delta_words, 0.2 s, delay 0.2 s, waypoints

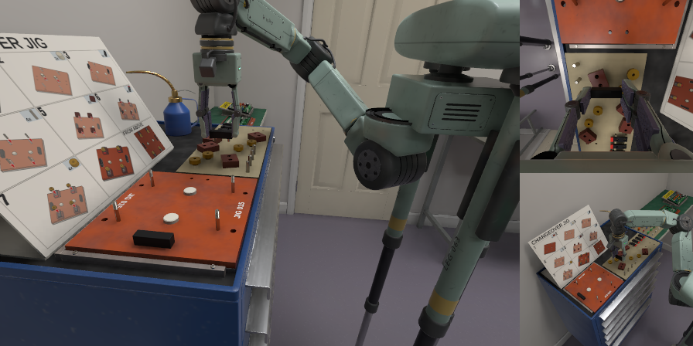R -79 165 571, 1 100 1, -99 1 11, 49. Base. Camera 260, 1 43 90, 100 -3 0

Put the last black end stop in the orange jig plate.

R left 31 down 37 near 93 tipaway 0 close 10 B500500500
